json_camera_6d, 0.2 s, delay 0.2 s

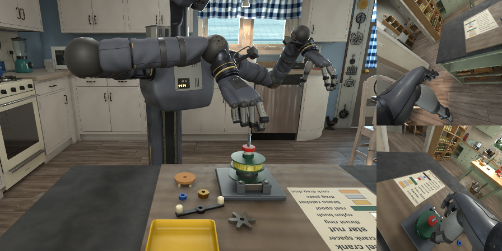R 152 11 625, 16 93 34, 38 26 -89, 26, tips 16 18 107, 16 75 107, 6 43 74, -10 40 66, -21 39 60. L 498 -156 1000, 0 96 28, -51 -24 83, 96, tips 15 12 123, 21 -106 124, 4 -106 125, -13 -107 122, -28 -104 102. Base. Camera 344, 0 -96 -28
{"right": {"position": [0.152, 0.011, 0.625], "rotation": [0.912, -0.270, 0.309, 0.378, 0.259, -0.889], "gripper": 0.026, "thumb": [0.016, 0.018, 0.107], "index": [0.016, 0.075, 0.107], "middle": [0.006, 0.043, 0.074], "ring": [-0.010, 0.040, 0.066], "little": [-0.021, 0.039, 0.060]}, "left": {"position": [0.498, -0.156, 1.000], "rotation": [-0.861, 0.144, -0.487, -0.508, -0.242, 0.827], "gripper": 0.096, "thumb": [0.015, 0.012, 0.123], "index": [0.021, -0.106, 0.124], "middle": [0.004, -0.106, 0.125], "ring": [-0.013, -0.107, 0.122], "little": [-0.028, -0.104, 0.102]}, "base": [0.000, 0.000, 0.000]}

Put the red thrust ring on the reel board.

{"right": {"position": [0.151, 0.047, 0.635], "rotation": [0.912, -0.270, 0.309, 0.378, 0.259, -0.889], "gripper": 0.026, "thumb": [0.016, 0.018, 0.107], "index": [0.016, 0.075, 0.107], "middle": [0.006, 0.043, 0.074], "ring": [-0.010, 0.041, 0.066], "little": [-0.021, 0.039, 0.060]}, "left": {"position": [0.498, -0.156, 1.000], "rotation": [-0.861, 0.144, -0.487, -0.508, -0.242, 0.827], "gripper": 0.096, "thumb": [0.015, 0.012, 0.123], "index": [0.021, -0.106, 0.124], "middle": [0.004, -0.106, 0.125], "ring": [-0.013, -0.107, 0.122], "little": [-0.028, -0.104, 0.102]}, "base": [0.000, 0.000, 0.000]}
